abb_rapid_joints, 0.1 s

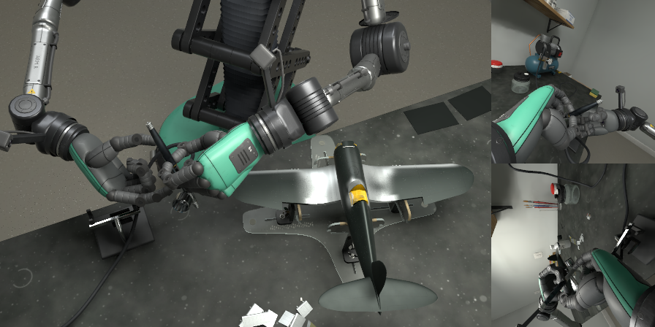R joints 68 8 -53 47 -53 58 -128, 616 122 168, -35 88 32, 56 47 -68, 40, tips 15 9 124, 15 84 125, 6 44 74, -10 40 66, -21 39 60. L joints 31 28 -7 102 68 -52 32, 612 134 174, 16 -87 -47, -98 -9 -16, 0, tips 16 -36 105, 19 -55 107, 6 -45 63, -11 -42 56, -22 -42 51. Torso joints 202. Camera 924 389 748, -52 -22 -83, -39 92 0
T_ROB_R: MoveAbsJ [68.0,8.3,-53.3,47.5,-53.0,57.7,-127.8], vmax, fine, tool0;
T_ROB_R: g_MoveTo 39.7;
T_ROB_R: Set_thumb [14.8,9.3,124.4];
T_ROB_R: Set_index [14.9,84.3,125.2];
T_ROB_R: Set_middle [6.1,43.6,74.1];
T_ROB_R: Set_ring [-9.9,40.3,65.9];
T_ROB_R: Set_little [-21.3,39.0,59.6];
T_ROB_L: MoveAbsJ [31.5,27.6,-6.9,101.5,68.3,-52.2,32.1], vmax, fine, tool0;
T_ROB_L: g_MoveTo 0.0;
T_ROB_L: Set_thumb [16.3,-36.4,105.4];
T_ROB_L: Set_index [18.8,-55.2,107.1];
T_ROB_L: Set_middle [6.2,-45.2,62.9];
T_ROB_L: Set_ring [-10.5,-42.3,55.7];
T_ROB_L: Set_little [-22.2,-42.3,50.8];
Set_torso [202.5];

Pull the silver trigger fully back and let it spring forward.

T_ROB_R: MoveAbsJ [67.8,7.3,-53.5,48.8,-53.5,55.3,-127.0], vmax, fine, tool0;
T_ROB_R: Set_thumb [14.8,9.2,124.4];
T_ROB_R: Set_index [14.9,84.5,125.2];
T_ROB_R: Set_middle [6.1,43.6,74.2];
T_ROB_R: Set_little [-21.1,39.0,59.7];
T_ROB_L: MoveAbsJ [31.5,27.6,-7.0,101.6,68.1,-52.2,32.2], vmax, fine, tool0;
T_ROB_L: Set_thumb [19.9,-55.2,94.0];
T_ROB_L: Set_index [23.3,-36.4,93.7];
T_ROB_L: Set_middle [6.2,-44.5,62.6];
T_ROB_L: Set_ring [-10.3,-42.2,56.0];
T_ROB_L: Set_little [-21.7,-41.9,51.1];
